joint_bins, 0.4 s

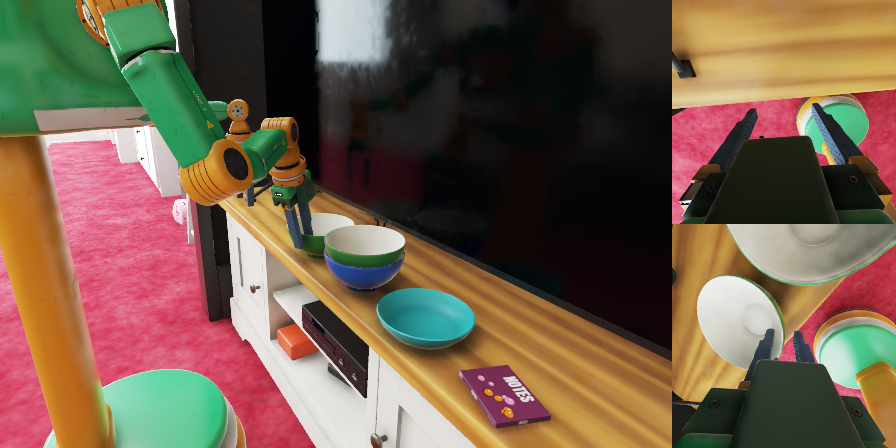R joints 17 20 -42 105 22 -87 105, 353 -69 62, 25 16 -95, -83 -48 -30, 28. L joints 20 43 -28 92 47 -92 21, 342 267 63, 0 0 -100, 0 -100 0, 80. Torso joints 602. Camera 15 -775 372, 48 81 -34, 86 -51 1

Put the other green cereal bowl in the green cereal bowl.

129 128 128 128 128 127 128 0 128 128 128 128 128 128 128 255 128
